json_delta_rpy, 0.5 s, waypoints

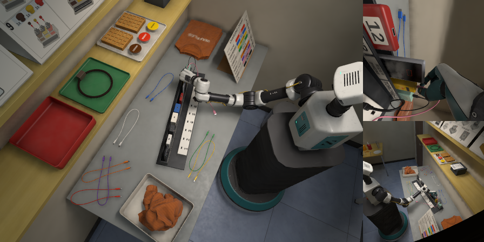R 573 -512 144, -13 -81 -57, 97 -23 11, 0, tips 16 39 124, 16 55 125, 7 44 63, -10 43 56, -22 41 51. Base. Camera 687 436 1352, -5 -45 -89, -100 6 2

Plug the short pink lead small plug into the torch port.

{"arm": {"position": {"x": -3.1, "y": -0.7, "z": -12.0}, "rotation": {"roll": -0.5, "pitch": -3.6, "yaw": -1.6}, "grip": 0.01, "thumb": {"thumb_x": 4.2, "thumb_y": 22.9, "thumb_z": -9.0}, "index": {"index_x": 4.6, "index_y": -23.6, "index_z": -11.5}, "middle": {"middle_x": 0.0, "middle_y": 0.0, "middle_z": 0.3}, "ring": {"ring_x": -0.1, "ring_y": 0.2, "ring_z": -0.4}, "little": {"little_x": 0.4, "little_y": 0.0, "little_z": 0.6}}}
